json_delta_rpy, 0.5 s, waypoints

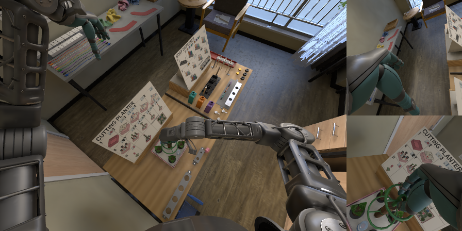R 346 -8 286, 0 0 -100, 25 97 0, 14, tips 15 29 124, 24 57 126, 7 61 125, -10 43 56. L 680 185 600, 0 0 -100, -98 18 0, 96, tips 15 12 123, 21 -106 124, 4 -106 125, -13 -107 122. Base. Head -10 66. Camera 219 -10 894, 40 -7 -91, -17 -99 0

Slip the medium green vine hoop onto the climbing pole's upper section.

{"right": {"position": {"x": -0.3, "y": 0.3, "z": -6.4}, "rotation": {"roll": 1.0, "pitch": -0.2, "yaw": -0.5}, "grip": 0.00, "thumb": {"thumb_x": 3.0, "thumb_y": 17.0, "thumb_z": -5.0}, "index": {"index_x": -2.2, "index_y": -9.6, "index_z": -4.0}, "middle": {"middle_x": -0.5, "middle_y": -8.7, "middle_z": -3.7}, "ring": {"ring_x": 0.0, "ring_y": 0.0, "ring_z": -0.1}}, "left": {"position": {"x": 0.2, "y": -0.1, "z": 0.1}}, "head": {"pan": 0.2, "tilt": -0.1}}
